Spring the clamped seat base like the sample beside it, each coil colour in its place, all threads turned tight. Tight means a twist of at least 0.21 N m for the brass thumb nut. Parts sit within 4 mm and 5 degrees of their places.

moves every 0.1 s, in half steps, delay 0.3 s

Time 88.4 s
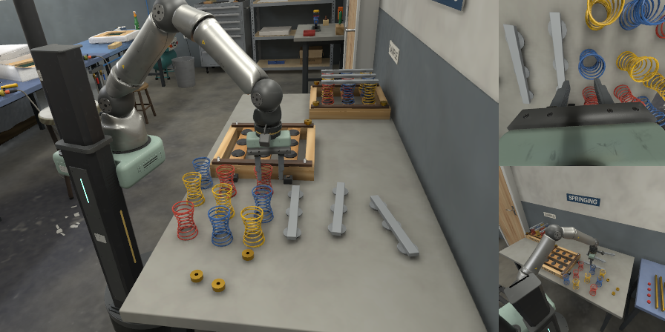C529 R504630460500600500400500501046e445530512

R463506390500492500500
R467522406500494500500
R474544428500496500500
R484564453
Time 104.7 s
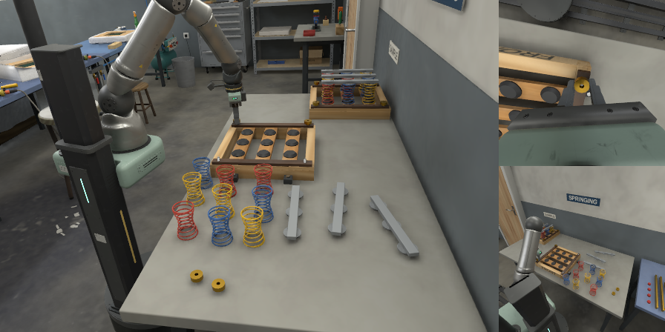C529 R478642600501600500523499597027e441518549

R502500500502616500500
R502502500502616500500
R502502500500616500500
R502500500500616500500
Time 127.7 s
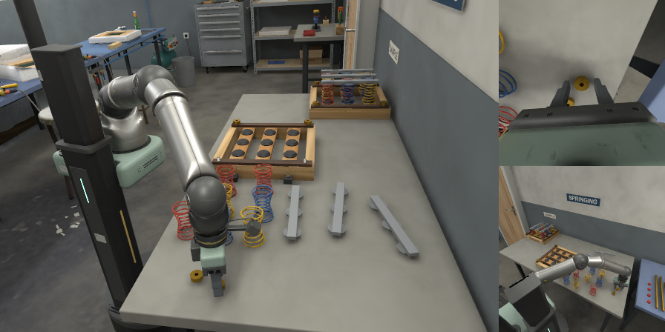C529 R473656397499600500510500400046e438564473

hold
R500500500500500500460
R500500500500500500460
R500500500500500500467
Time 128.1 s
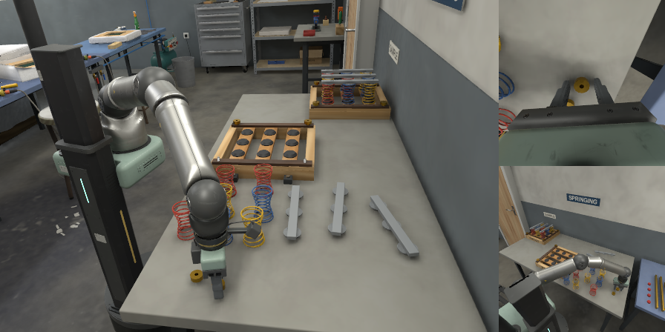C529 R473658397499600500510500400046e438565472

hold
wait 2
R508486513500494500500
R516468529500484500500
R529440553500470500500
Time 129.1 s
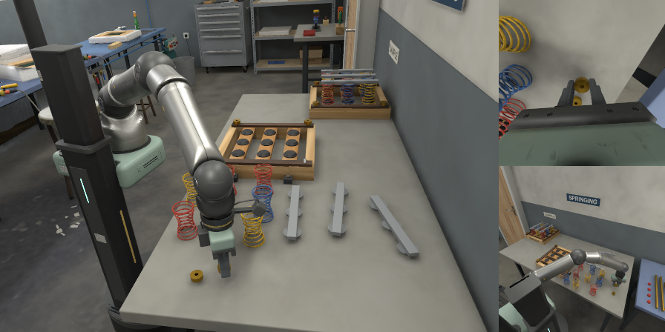C529 R479646407500600500530500405028e439552480

R554442601502430500500
R558466605500426500500
R558484607500426500500
R558496605500426500500
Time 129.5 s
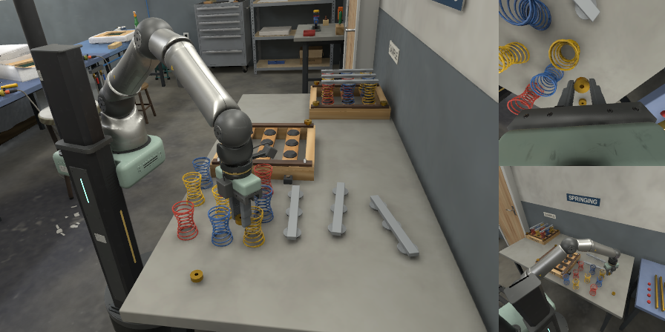C529 R490630428500600500571500430028e438536493

R558500605500426500500
R558500607500426500500
R558500605502426500500
R558498605502426500500
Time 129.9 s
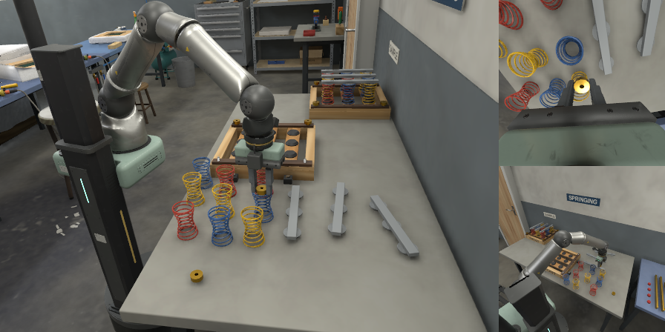C529 R503628452500600499598500480028e440530503

R560500607500426500500
R560500607500426500500
R558502605500428500500
R558508605500428498500
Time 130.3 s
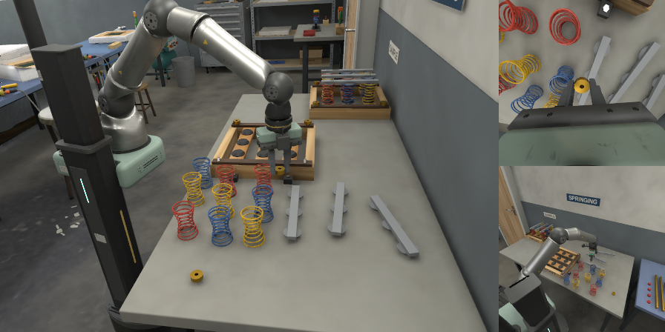C529 R516628475500600500593500536028e443529509

R556518605500428498500
R550534590500436500500
R540544572502448500500
R529538551502464498500
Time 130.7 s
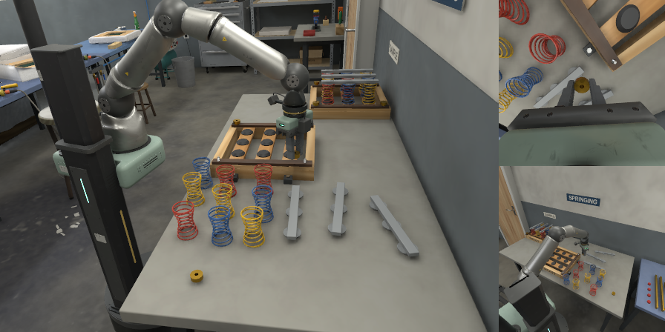C529 R529630498500600499560500580028e449532515

R516522531500478498500
R506510515
R502502502500498500500
hold
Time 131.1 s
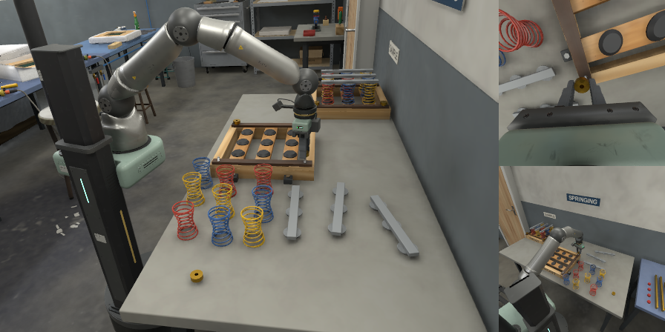C529 R535637510501600500533500594028e455537517

hold
R500500500
R500504500500498500500
R500506498500494500500
R500508498500492500500
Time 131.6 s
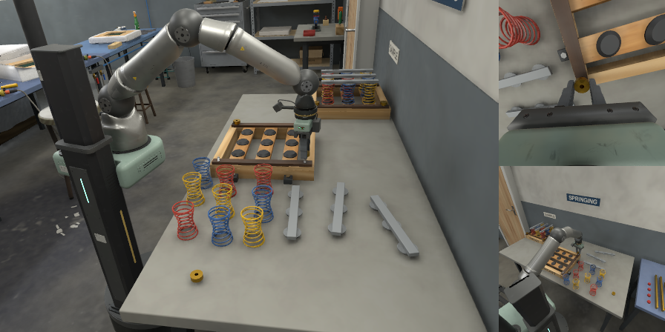C529 R536638511501600500532500595028e455538517

R500508498498492500500
R500510500
R500510500500498500500
R500508500
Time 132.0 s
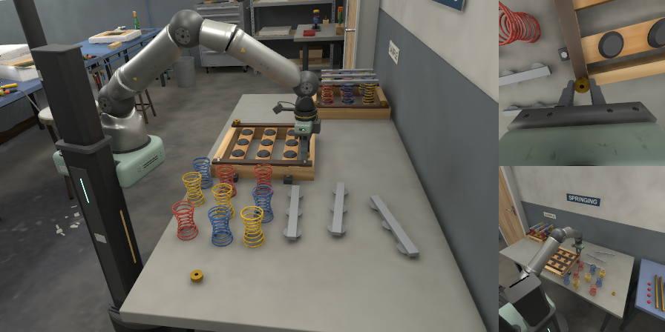C529 R536639510501600499527500596028e455538517

R500506500
hold
hold
hold
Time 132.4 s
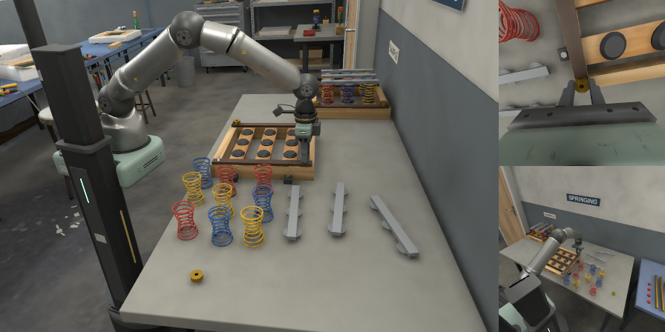C529 R536641511501600500526500596027e456539516

R500500498498548500504
R500500498498598500500
R500500500500614500500
R500500500500616500500
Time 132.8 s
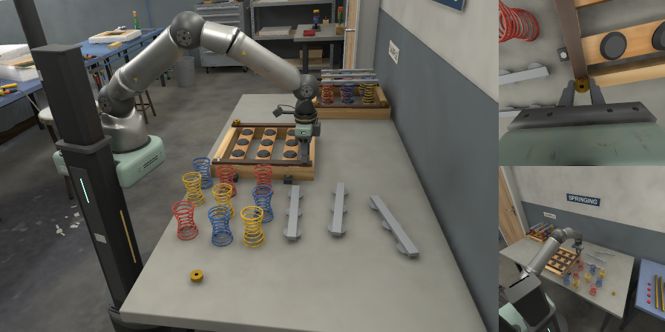C529 R536641511501600500540500592027e456539518

R500500500500616500500
R500500500500614500500
R500500500500614500500
R500500500498616500500
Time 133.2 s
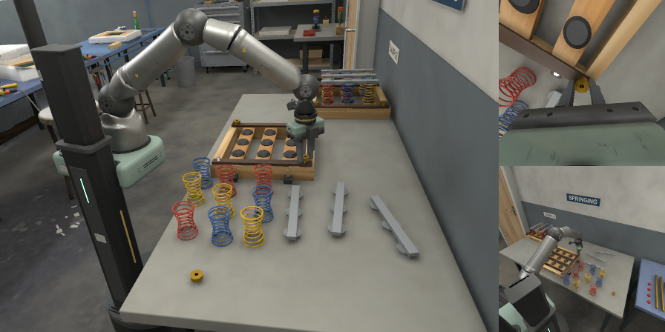C529 R536641511500600499596500528027e458538525

R500500500498616498500
R502500500500614498500
R502500498500614498500
R502500498500616498500
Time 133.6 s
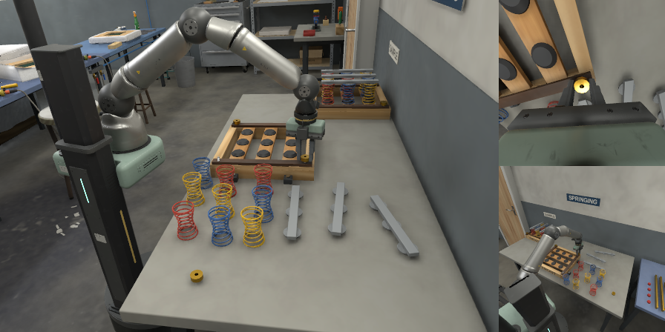C529 R536641511500600499583499444027e460538533

R502500498500616498500
R502500498498616498500
R502500498498614498500
R502500498500616498500
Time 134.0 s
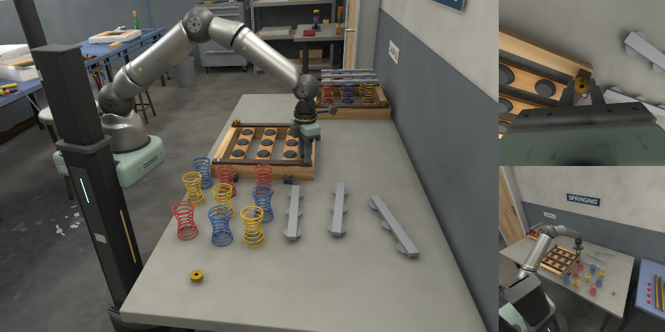C529 R535641511500600500510500401027e461540540

R502500498500616498500
R502500498498614498500
R502500498498614500500
R500500498500616498500
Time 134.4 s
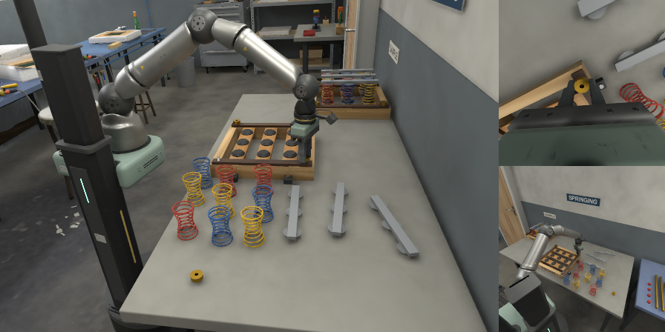C529 R536641511500600500430500429027e463542547

R500502498500616498500
R500502498500616498500
R500502498498616500500
R500502498498616500500
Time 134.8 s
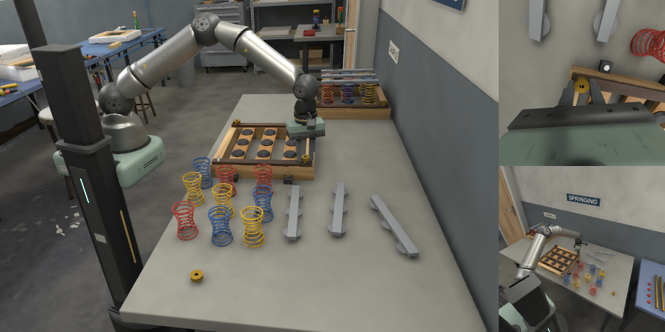C529 R536641511500600500400500508027e465545553

R500502498498616498500
R500502498500614498500
R500502498500616498500
R500502498498616500500
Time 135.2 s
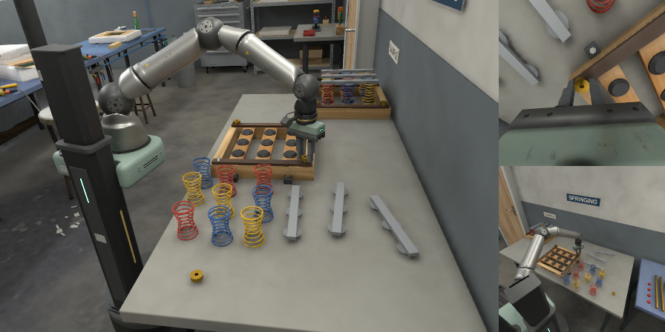C529 R536642511500600499442501582027e466550559

R500502498498616500500
R500502498498608498500e507526523
R500502498498566498500
R500502498500516500512
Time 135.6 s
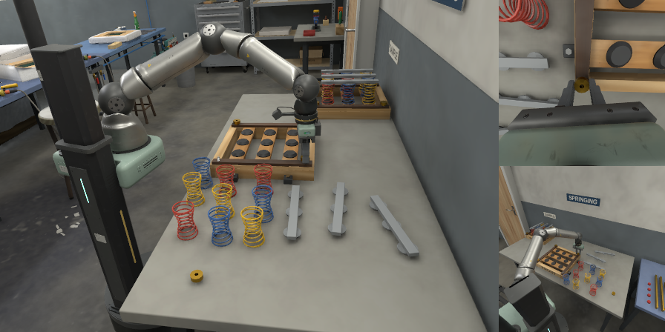C529 R536642511500600500526500596027e468554564

R500502498500454500500
R500502500500406500500
R500500502500384502500
R500500500500382502500
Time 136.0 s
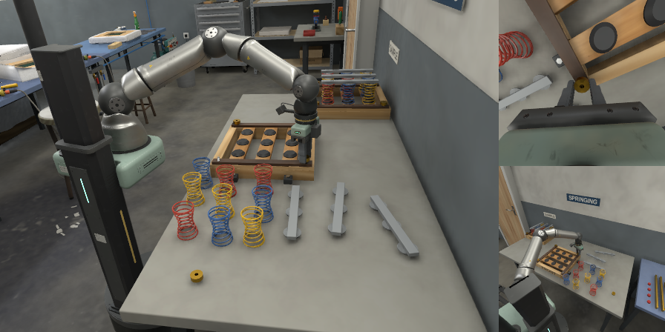C529 R536642510500600499540500592039e468556565

R500500500500382500500e495480481
R500498498500382500500
R500500500500382500500
R500500500500382500500
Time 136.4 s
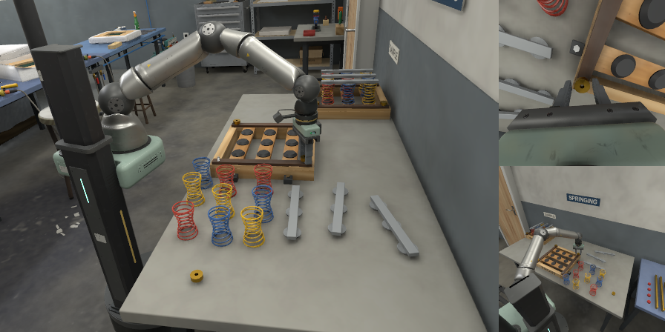C529 R536642510500600499454501589039e467551560

R500500502500382502500
R500500500500382502500
R500500500500382500500
R500500500500382500500
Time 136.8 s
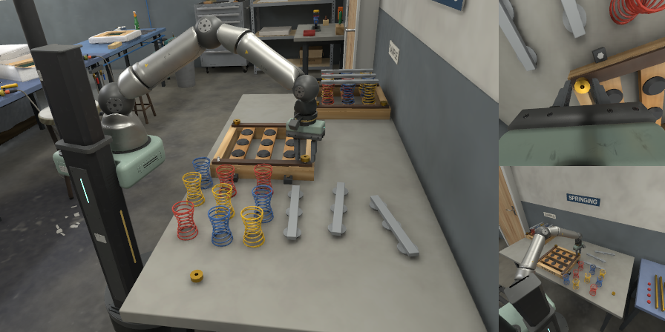C529 R536642511500600499402500520039e465546554

R500498500500382502500
R500500498500382502500
R500500500500382500500
R500500500500382500500
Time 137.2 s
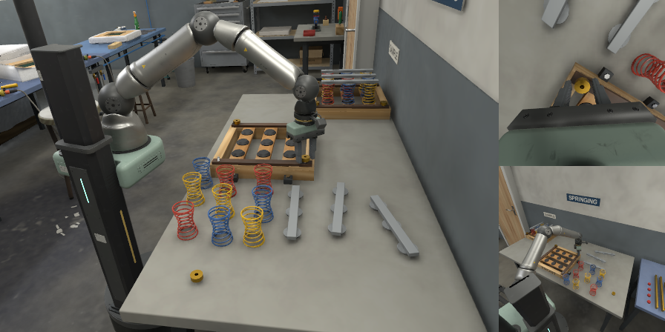C529 R536642511500600499423500436039e463542547

R498500500500382502500
R500500500500382502500
R500500500500382500500
R500500500500382500500
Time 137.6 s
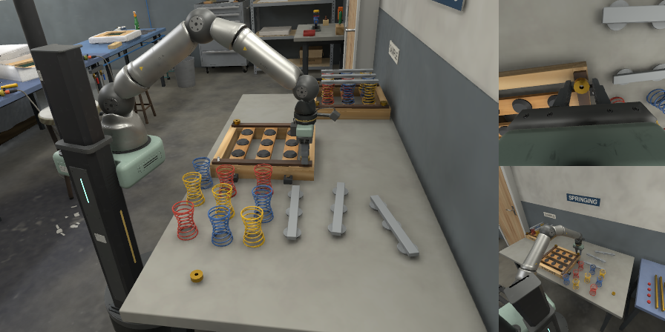C529 R536642510500600499503499400039e461540540

R500500500500382502500
R500500500500382502500
R500500500500384500500
R500500500500384500500
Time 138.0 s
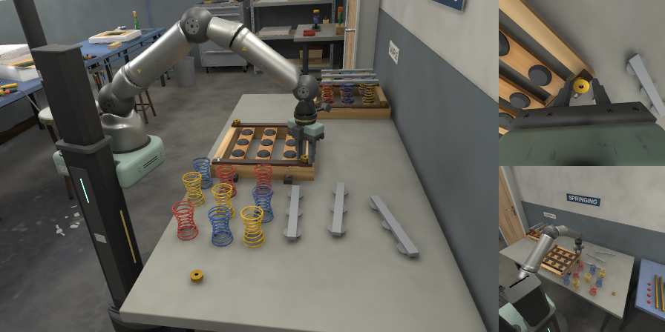C529 R536642510500600499580499440039e460539532

R500500502500382500500
R500500500500382502500
R500500500500382502500
R500500500500390500500
